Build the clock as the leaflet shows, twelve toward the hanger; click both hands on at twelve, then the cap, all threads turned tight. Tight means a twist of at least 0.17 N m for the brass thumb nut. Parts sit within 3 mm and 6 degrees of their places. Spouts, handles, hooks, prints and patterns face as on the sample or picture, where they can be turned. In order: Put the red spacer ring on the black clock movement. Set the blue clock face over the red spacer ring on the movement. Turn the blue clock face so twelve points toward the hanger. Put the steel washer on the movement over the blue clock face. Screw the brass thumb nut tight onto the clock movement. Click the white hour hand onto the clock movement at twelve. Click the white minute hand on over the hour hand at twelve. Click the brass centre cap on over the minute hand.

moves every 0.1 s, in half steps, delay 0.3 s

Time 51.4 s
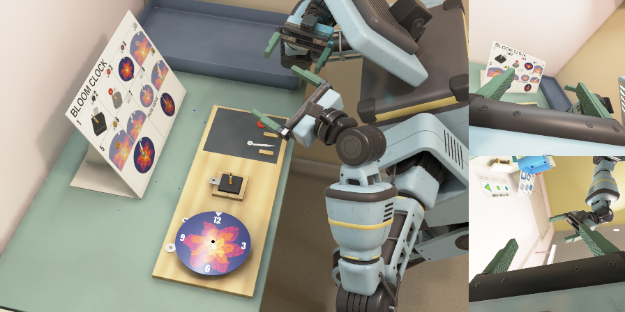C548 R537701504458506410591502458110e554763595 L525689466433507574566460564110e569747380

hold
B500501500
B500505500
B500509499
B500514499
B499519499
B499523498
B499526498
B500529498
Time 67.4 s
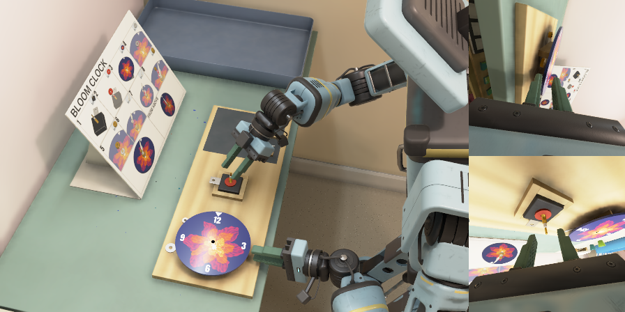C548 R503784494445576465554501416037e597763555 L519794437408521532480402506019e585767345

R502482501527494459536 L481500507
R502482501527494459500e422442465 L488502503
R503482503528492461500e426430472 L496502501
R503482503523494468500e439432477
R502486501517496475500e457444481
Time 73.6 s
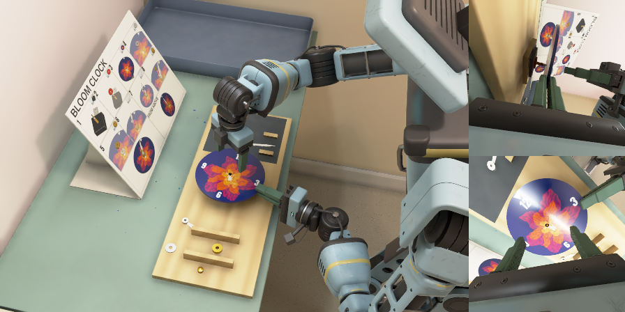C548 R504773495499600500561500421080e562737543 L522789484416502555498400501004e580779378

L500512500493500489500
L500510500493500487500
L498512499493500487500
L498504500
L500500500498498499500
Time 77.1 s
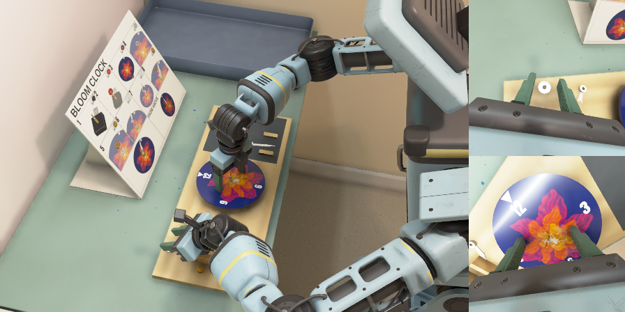C548 R504794495499600500568501574080e561732547 L468793445436567537550500586039e532731358

R502490500 L499506502
R502464500e499492504 L497516505502500500500
R503444512500496500500 L497524505
R509444529500490500500 L499528502
R517462554500482500500 L500530500
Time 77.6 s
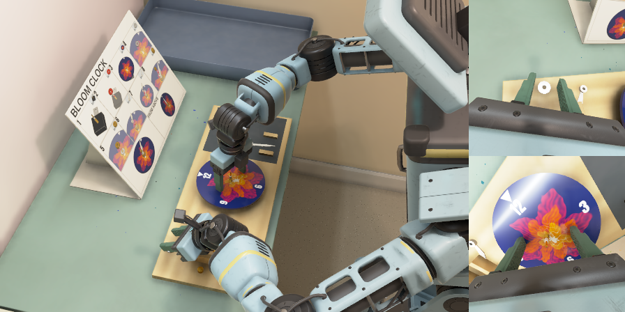C548 R504794494500600500568501574080e561732547 L468793446436567537550500586039e532731358

R525486578500472500500 L500524500
R530506594500468500460 L500516500
R531510597500466500460
R531510597500466500460
R531510596500466500464 L500504500500500498500
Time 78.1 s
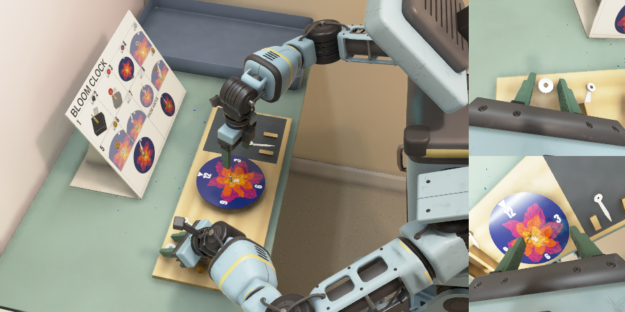C548 R508783508499600500554501584080e566727558 L467800446436567538550499586039e533735360

R531510597501466498500
R531508597501466498500
R527508588500470500500
R521508573500474500500
R515504548500482500500
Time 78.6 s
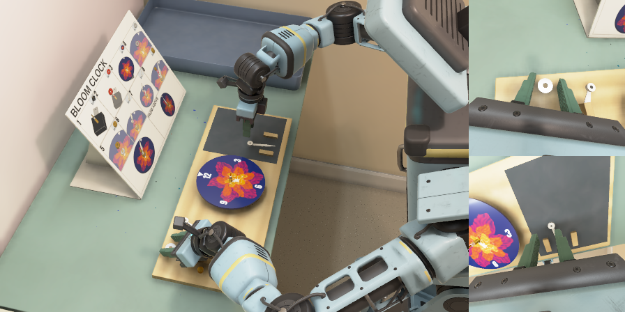C548 R517785535499600500524500597028e581724576 L467800447436567538550499586039e533735361

R507502519
hold
hold
hold
L502504500500500500461
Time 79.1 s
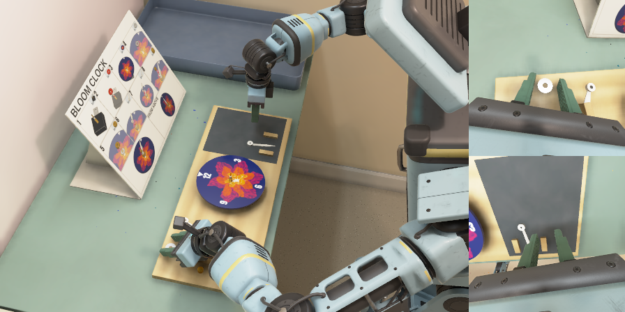C548 R521787549499600500508500600028e591722583 L467800447436567538550500586039e533735361

hold
L501504498500500498500
hold
L500500500
L500484500
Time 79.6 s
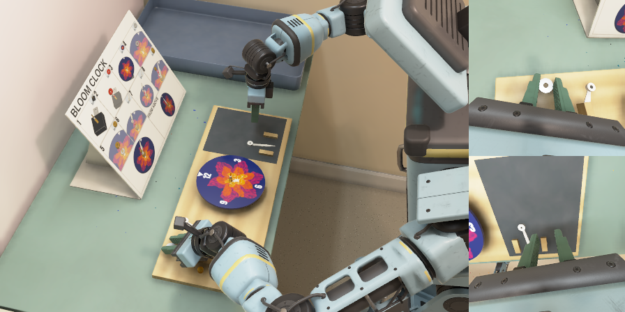C548 R521787549499600500508500600028e591722583 L467800447435566538551500586024e533735361

L500462502
L506444509500502500500
L515442521500504500500
L531458546500508500500
L549474569500512500500
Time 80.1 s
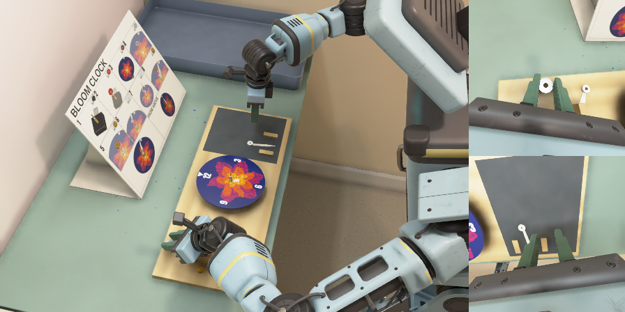C548 R521787549499600500508500600028e591722583 L467795447436567538551500586023e532733360

L557480577500514500500e484496537
L558480579500516498500
L558482579500516498500
L557484577500514500500
R500500500 L559486577500514500500
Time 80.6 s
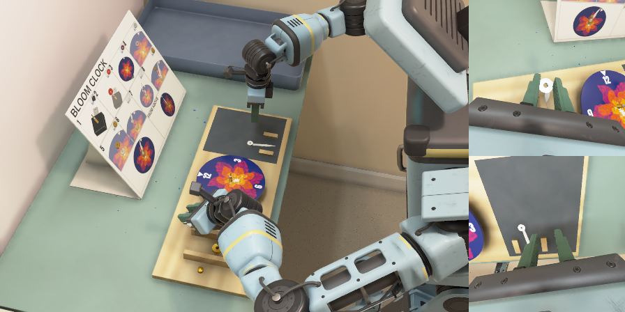C548 R521787549499600500508500600028e591722583 L479785462440567544559500581023e529729364

L560486578500514500500
L558492579500514500500
L557498575500514502500
L548504563502512501500
L535508545502510500500
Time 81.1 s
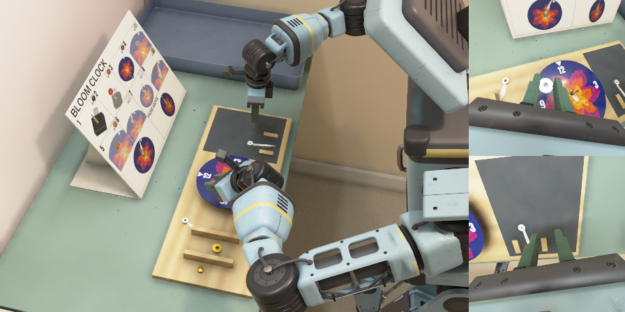C548 R521787549499600500508500600028e591722583 L495781484447567552570499572023e525730378

L518514525
L506516507
hold
hold
hold
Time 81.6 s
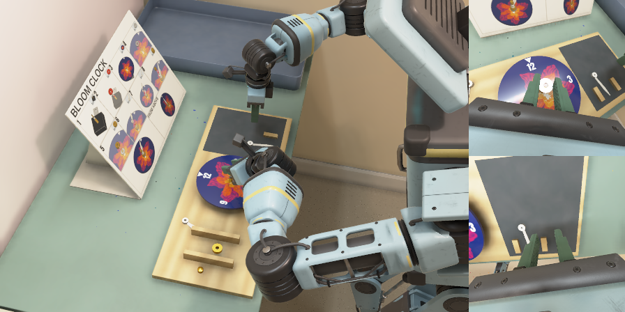C548 R521787549499600500508500600028e591722583 L504783496451567556575499566023e525733389

L500502498
L500506498498500500500
L500514498
L500520500
L500524500
L500524500
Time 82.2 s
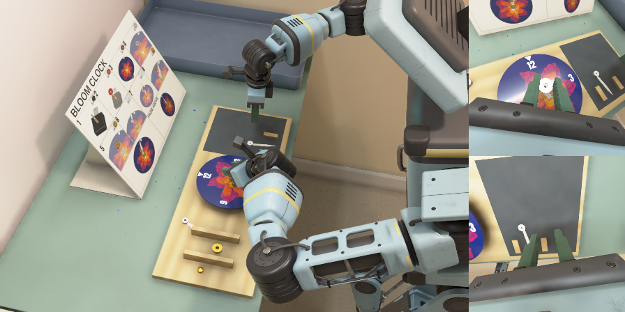C548 R521787549499600500508500600028e591722583 L504784496451567556575500566023e526734389

L500522500
L500520500
L502518500
L500514500
L500508498
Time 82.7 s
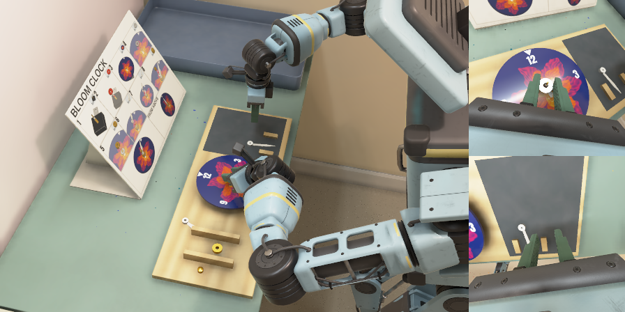C548 R521787549499600500508500600028e591722583 L504791496451567556576500566023e527737390

hold
L500500500
hold
L500500500500500500510
hold
hold
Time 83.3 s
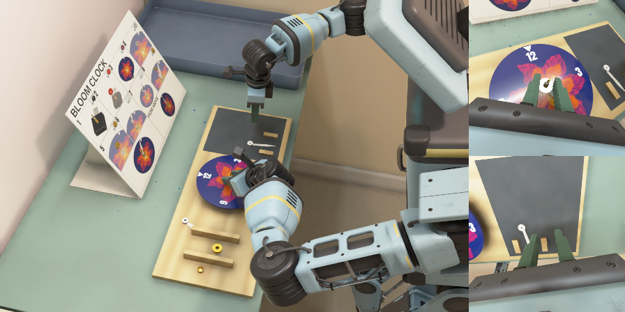C548 R521787549499600500508500600028e591722583 L504793496451567556575500566023e528738390

hold
L500496500
L500472500
L499450496500498498500
L495452479502484483500
L492470459506468464504
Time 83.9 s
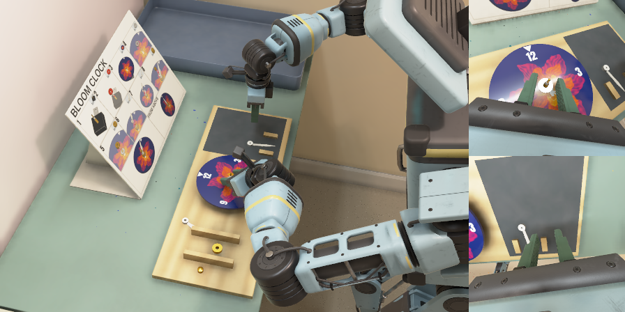C548 R521787549499600500508500600028e591722583 L504793496451567556576500566033e528738390

L492490440507456451500
L492502432504448446500
L489508429502442446500
L489508429500438449500
L492510430497436453500
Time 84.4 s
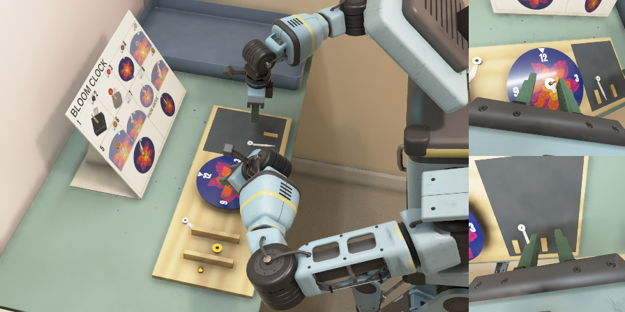C548 R521787549499600500508500600028e591722583 L503784488457576549558482580037e526733384

L489510429494436456500
L489510429492432459500
L489508429489430462500
L490508430486430466500
L490508430482430469500
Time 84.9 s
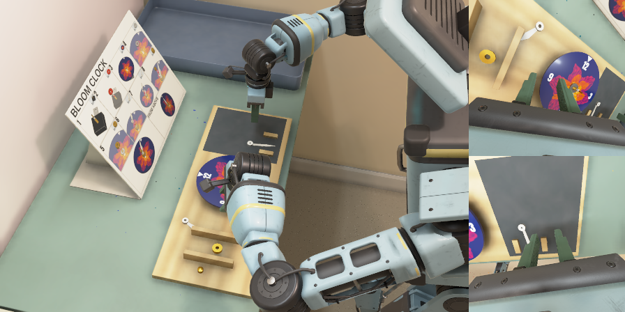C548 R521787549499600500508500600028e591722583 L500786468475593527491470595037e527734377

L493514436481436474500
L493520446483444479500
L495526468489466490500
L497530488
L500522498
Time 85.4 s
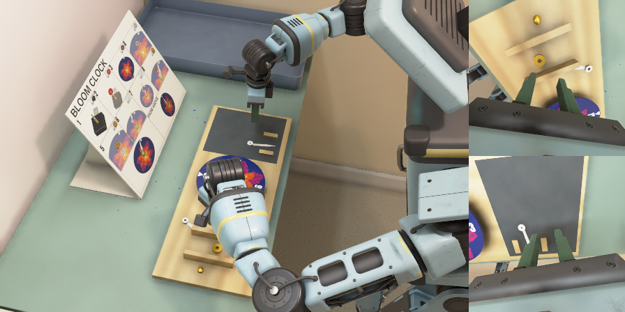C548 R521787549499600500508500600028e591722583 L498789449495600504428494569037e528735374

hold
hold
hold
L502508501
L502518501501502498500
L502526500
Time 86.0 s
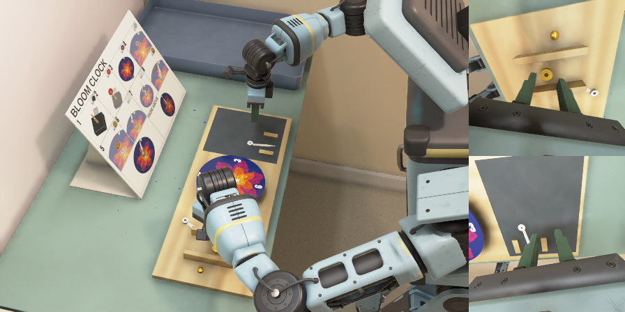C548 R521787549499600500508500600028e591722583 L497794445500600499418500558037e529737375

L500526500
L500524500
L500518502
hold
L500502500
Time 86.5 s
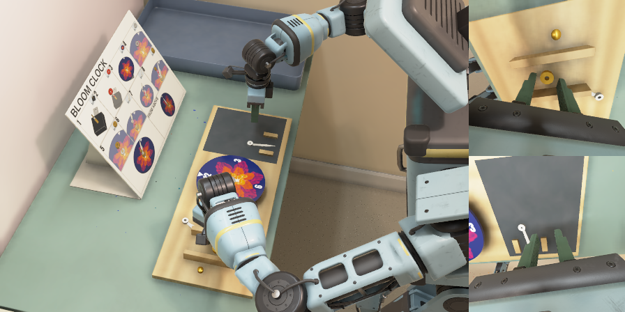C548 R521787549499600500508500600028e591722583 L497799445501600500419501558037e530739375

hold
hold
L500500500500500500463
hold
hold
hold
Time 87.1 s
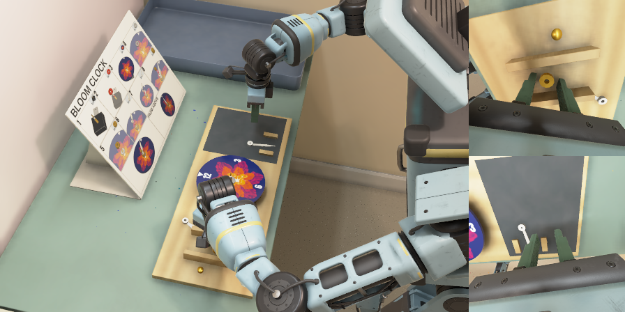C548 R521787549499600500508500600028e591722583 L497801445501600500419500558037e530740376

L500496500
L500478500
L500456502500496500500
L502446510500482500500e488478501
L502450518500462500500
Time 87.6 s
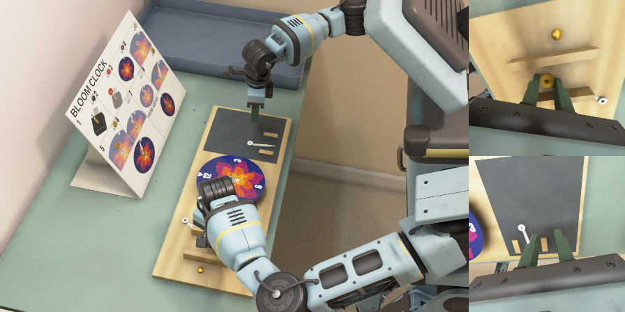C548 R521787549499600500508500600028e591722583 L497801445501600500419500558024e530740376

L505466532498438500500
L508482541498418500500
L506488544500408500500
L506488544500406500500
L506488544500406500500
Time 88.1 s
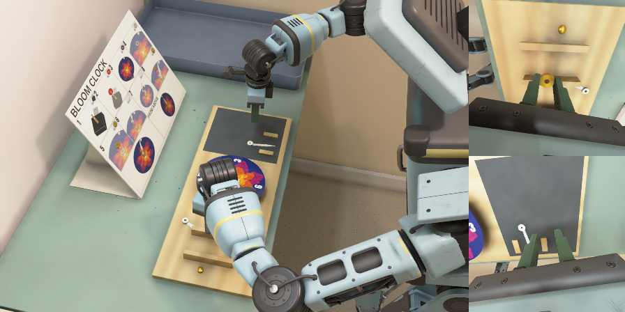C548 R521787549499600500508500600028e591722583 L498789449500600500406500533024e528737378

L506488544500406500500
L506488544500406500500e504510544
L506488544500408500500e505508546
L506488544500408500500e510510549
L506488544500406500500e514510550
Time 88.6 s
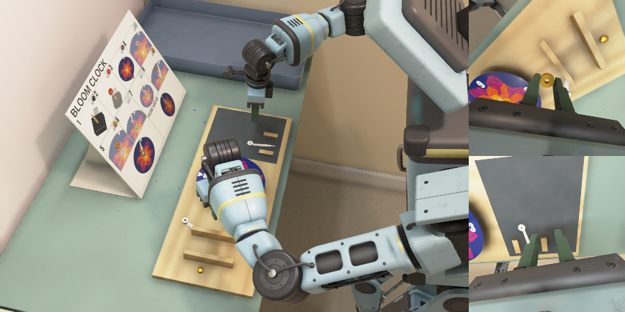C548 R521787549499600500508500600028e591722583 L500786461500600500415500448024e530741391

L508492543500406500500e516510550
L509494545500406500500e516512552
L507496546500408502500e519510553
L507498546500408502500e521508553
L507496546500406500500e521504553
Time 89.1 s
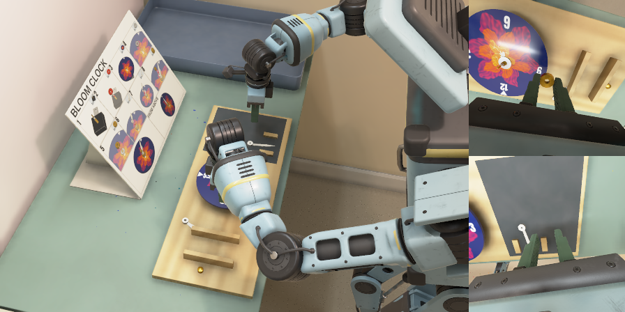C548 R521787549499600500508500600028e591721583 L501783472500600501478501403024e532744404

L508500543500406500500
L507498546500408500500
L507498546500410500500e513486546
L507504537500422500500e508486533
L505508530500438502500e513494528
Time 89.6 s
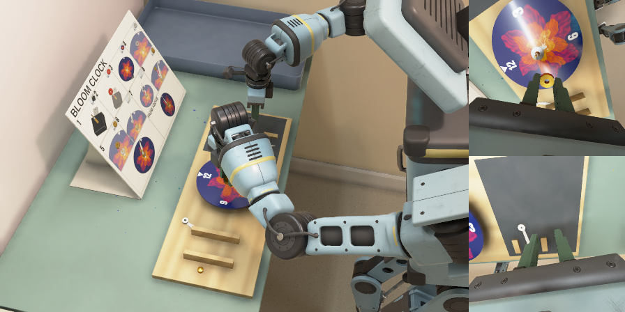C548 R521787549499600500508500600028e591722583 L504782486500600501568501427024e538746419

L504514516500464502500e510502518
L501514506500488500500
L500512500
hold
hold
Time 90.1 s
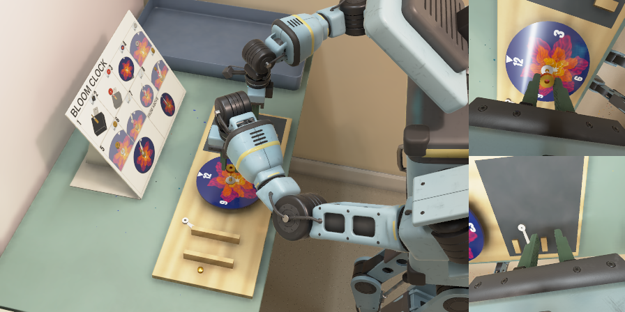C548 R521787549499600500508500600028e591722583 L505783495499600501598501482024e542744428

hold
Le492496494
Le478484485
Le471474480
Le469468481
L500498500e471466482
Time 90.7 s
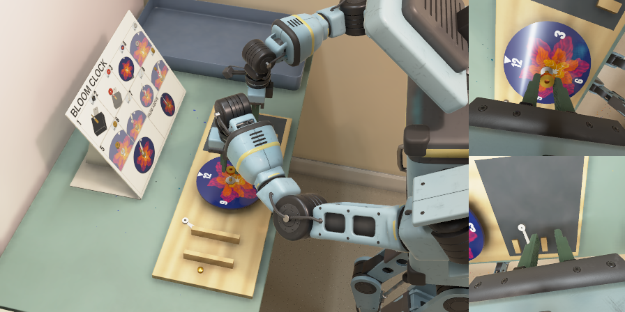C548 R521787549499600500508500600028e591722583 L505785495499600500598501483024e541744428

Le472464484
L498498500e474460486
Le477458489
Le477456491
Le480456494
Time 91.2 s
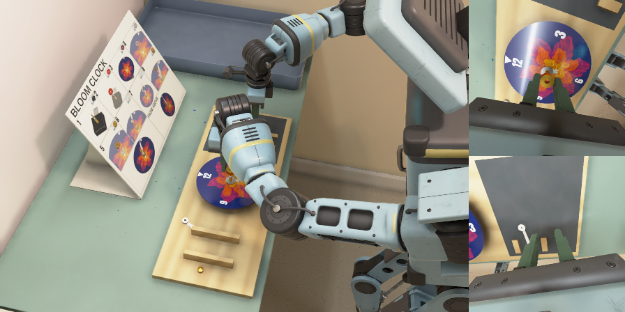C548 R521787549499600500508500600028e591722583 L505785495499600500598501483024e533735423

Le483456496
L500496502e485452499
Le488452503
Le491452504
Le494452508
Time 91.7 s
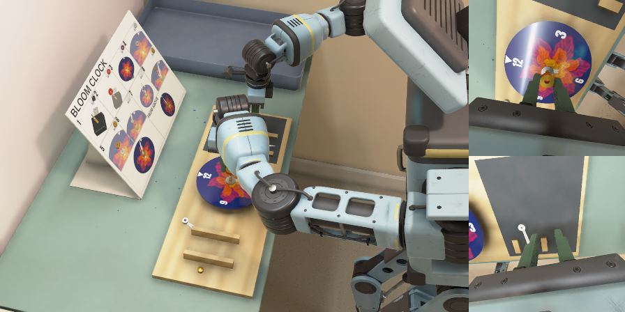C548 R521787549499600500508500600028e591722583 L505785495499600500598501483024e528723421

Le497466505
L498498500
hold
L500500500500498502500
hold
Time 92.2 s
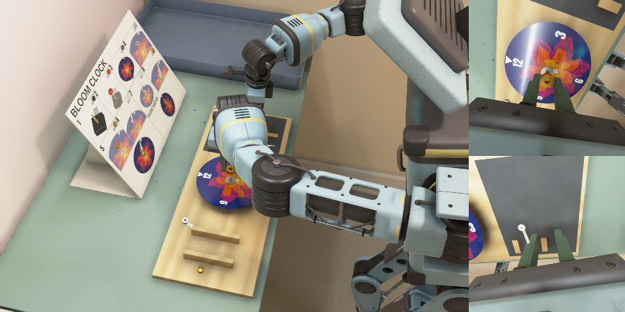C548 R521787549499600500508500600028e591722583 L505785495500600500598500483024e525711423

L500500500500500500500
L501502498
L503504497
L501510498500496500500
L501516498500492498500
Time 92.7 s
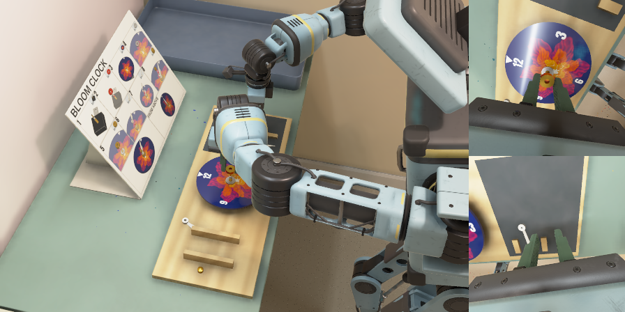C548 R521787549499600500508500600028e591722583 L505785495499600500599501483024e525711423

L502520500500490498500
L500518500500488500500
L498518500500488502500
L500518500500490500500
L500516500500494500500
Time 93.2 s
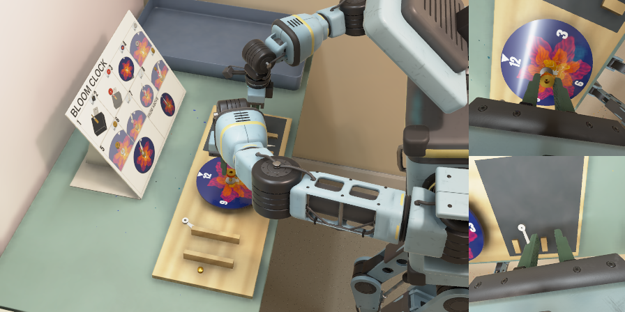C548 R521787549499600500508500600028e591722583 L506788494500600500599500488024e526713423

L500512500
L500508500
hold
hold
L500504500500542500500e500496502
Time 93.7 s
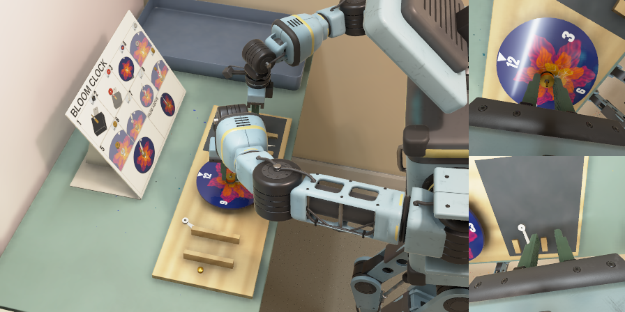C548 R521787549499600500508500600028e591722583 L505793494500600500600500496024e526716423

L500504500500586500500
L500504500500604500500
L500504500500604498500
L500504500500604498500e500498500
L502504500500604500500
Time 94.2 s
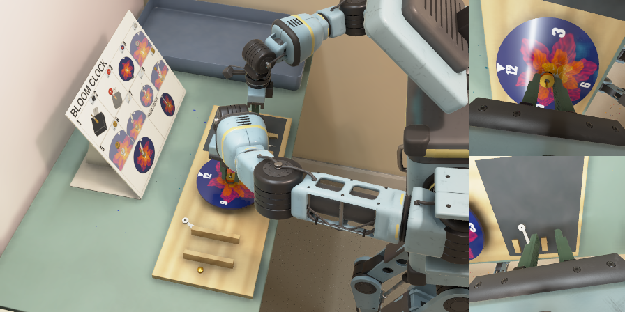C548 R521787549499600500508500600028e591722583 L505793494499600500594501465024e527715424

L502504500500606500500
L502504500500606498500e502500501
L502504500500606498500
L502504500500606500500
L502504500500604500500e500500502
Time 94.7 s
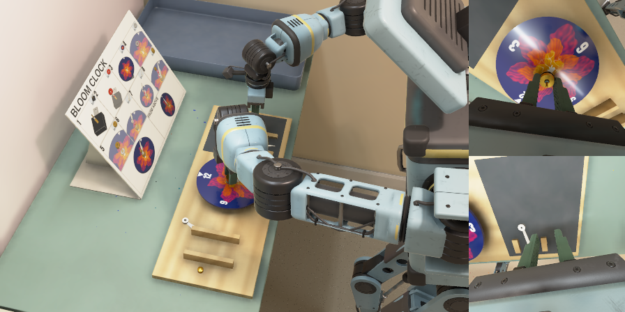C548 R521787549499600500508500600028e591722583 L505793494499600500523501403024e526716423

L501504498498604499500
L501504498498604499500
L501504498500606500500
L501504498500604500500e500498502
L501504498498604500500
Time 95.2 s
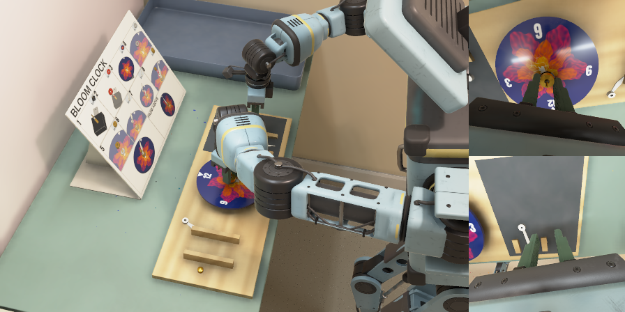C548 R521787549499600500508500600028e591722583 L505793495500600500432500427024e527715424

L501504498498604500500
L500504498500604500500e499500502
L500504498500604500500
L500504498498604500500
L500504498500606500500
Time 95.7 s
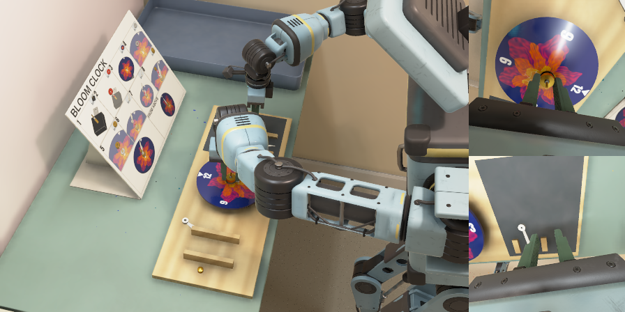C548 R521787549499600500508500600028e591721583 L506793495500600500401500516024e527715424

L500504498500604500500e498498499
L500504498500604502500
L500504498500604502500
L498504499500604500500e502498501
L498504499500604500500
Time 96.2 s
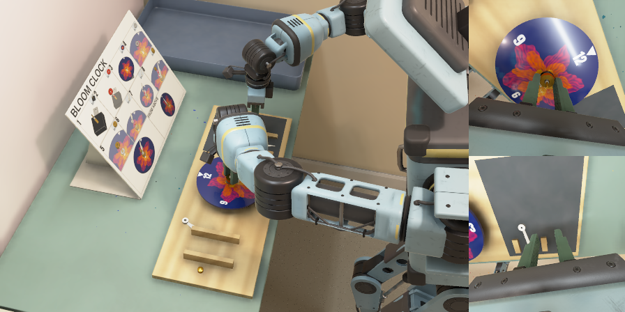C548 R521787549499600500508500600028e591722583 L506793495500600500459500591024e527715424

L500504500500604502500
L500504500500604500500
L500504500500604500500e498498500
L500504500502598500500
L500504500502560500500
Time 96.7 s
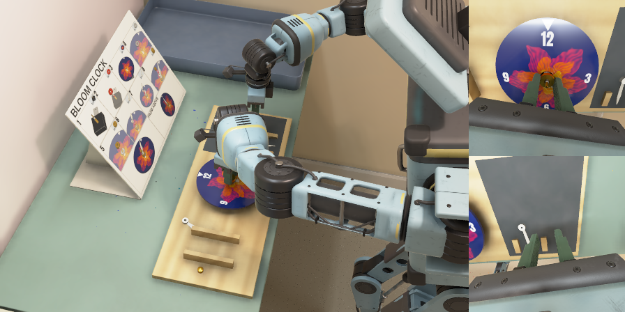C548 R521787549499600500508500600028e591722583 L506793494500600499545501589024e527715424

L500504500500522500500
hold
hold
L500500500500500500500
hold
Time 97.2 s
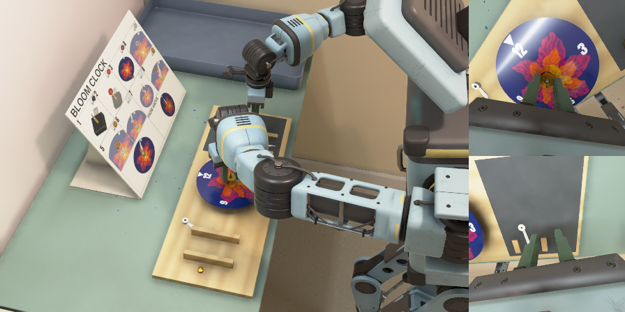C548 R521787549499600500508500600028e591722583 L506793494499600500594501534024e527715424

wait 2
L500500500500500500510
L500500500500500500508
L500500500500496500500
L500502500500464500500
L500504500500422500500
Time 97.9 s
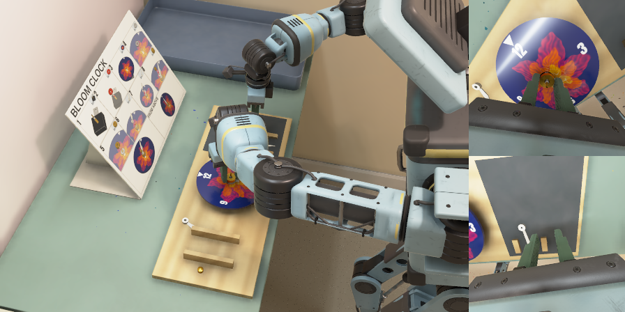C548 R521787549499600500508500600028e591722583 L505793494499600500594501533034e527715424

L500502502500400500500e500502502
L500500500500396500500
L500500500500396500500
L500500500500396500500e502498500
L500502500500394500500
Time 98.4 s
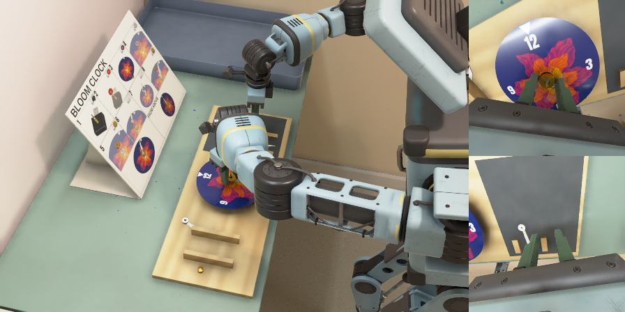C548 R521787549499600500508500600028e591722583 L505793494500600499568501574032e527716424

L500500500500394500500
L502502500500396500500e500498500
L500500500500396500500
L500498500500396500500
L502500500500394500500e500500500
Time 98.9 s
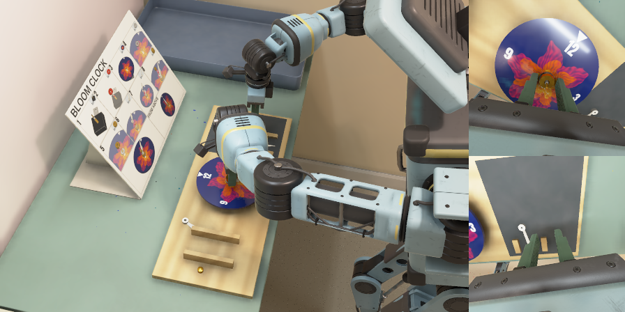C548 R521787549499600500508500600028e591722583 L505793494500600500485500599032e527716424

L500500500500396500500
L500500500500396500500
L500502500500394498500e498500500
L500500500500394500500
L500500500500396500500
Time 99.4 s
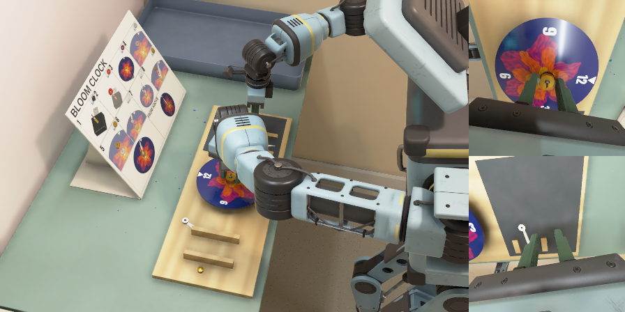C548 R521787549499600500508500600028e591721583 L505793495500600500405500532032e527716424

L500498500500396500500
L500500500500396500500e502498501
L500500500500394500500
L500500500500396500500
L502504500500394498500e498502500
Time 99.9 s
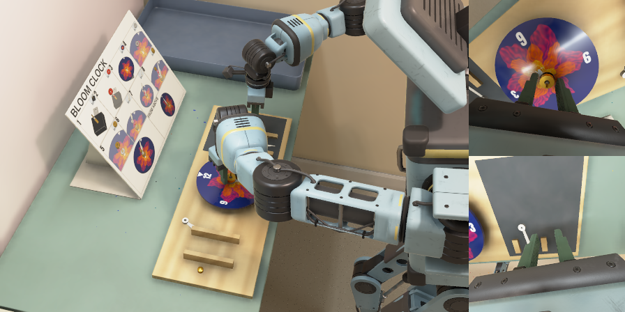C548 R521787549499600500508500600028e591722583 L506793494500600500421500438032e527717423

L500500500500394500500
L498498500500396500500
L500498500500396500500e500500500
L500500500500396500500
L500500500500396500500
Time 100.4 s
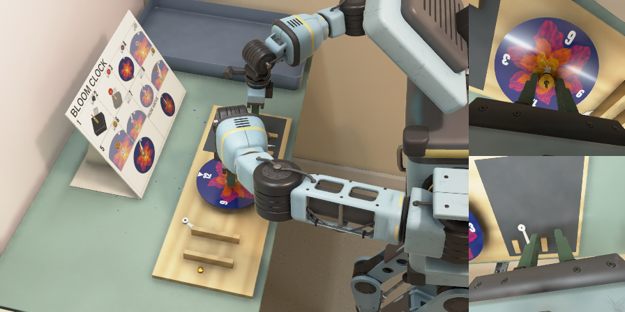C548 R521787549499600500508500600028e591722583 L506793494500600500510500400032e527717423

L500502500500394500500e500500500
L500500500500394500500
L500498500500398500500
L500500500500432500500
L500500500500474500500
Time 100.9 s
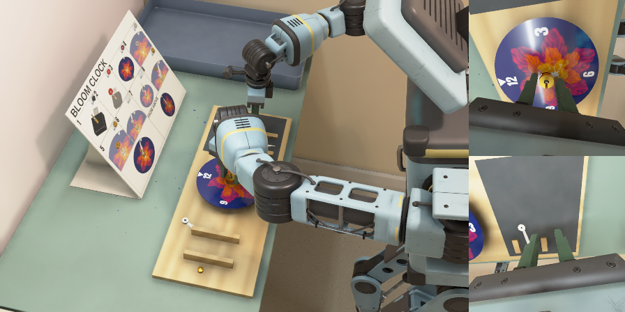C548 R521787549499600500508500600028e591722583 L506793494500600500589500454032e527717423

L500500500
hold
L500500500500500500468
hold
hold
